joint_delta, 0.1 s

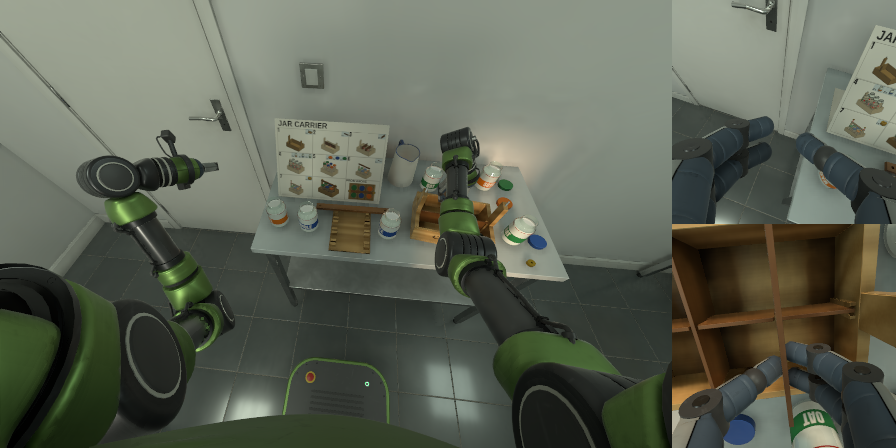R joints 5 46 57 -37 -103 -96, 709 -328 115, 0 8 -100, 14 99 7, 0, tips 0 -8 145, 12 8 146, -12 8 146. L joints 37 20 130 58 -106 89, 562 417 330, 74 20 -64, 26 -97 0, 18, tips 0 18 145, 12 -17 147, -12 -17 147. Torso joints 634. Base. Head 6 55. Camera 106 8 788, 56 6 -82, 10 -99 0

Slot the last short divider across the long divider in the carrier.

R500496490502511508501t500509496i500492497m500493497 Lt500500500m500500500 B500500500
